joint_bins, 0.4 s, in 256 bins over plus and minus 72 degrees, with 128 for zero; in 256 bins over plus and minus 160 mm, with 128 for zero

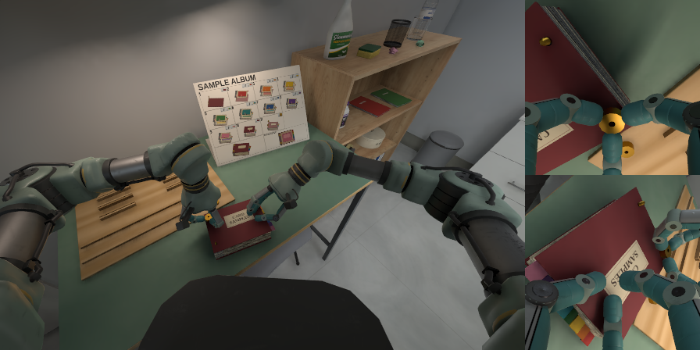R joints 71 28 -86 93 -81 68 156, 427 43 63, -33 70 -64, 64 66 39, 16, tips 0 -15 146, 14 8 147, -14 8 147. L joints 69 41 -75 122 -145 122 146, 409 174 49, 0 0 -100, -35 94 0, 19, tips 0 17 132, 15 -9 133, -15 -9 132. Torso joints 406. Base. Camera 105 5 561, 68 4 -73, 5 -100 0

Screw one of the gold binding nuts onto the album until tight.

128 128 128 128 128 128 128 41 128 128 128 128 128 128 128 128 128 129 128 127 128 129 127 125 4 128 127 126 126 130 125 130 130 125 128 128 128 128
